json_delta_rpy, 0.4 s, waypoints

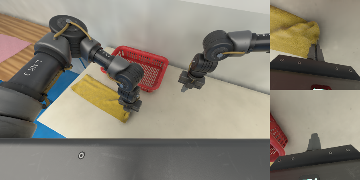R 438 -285 889, 0 0 -100, -44 -90 0, 0. L 339 25 831, 0 0 -100, -42 -91 0, 4. Base. Head 0 58. Camera 119 0 1398, 53 0 -85, 0 -100 0

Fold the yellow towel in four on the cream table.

{"right": {"position": {"x": 0.9, "y": -7.6, "z": 1.5}, "rotation": {"roll": -0.5, "pitch": 0.0, "yaw": 0.5}}, "left": {"position": {"x": -21.6, "y": -47.9, "z": 0.6}, "rotation": {"roll": -0.1, "pitch": 0.0, "yaw": 0.1}, "grip": 0.00}}
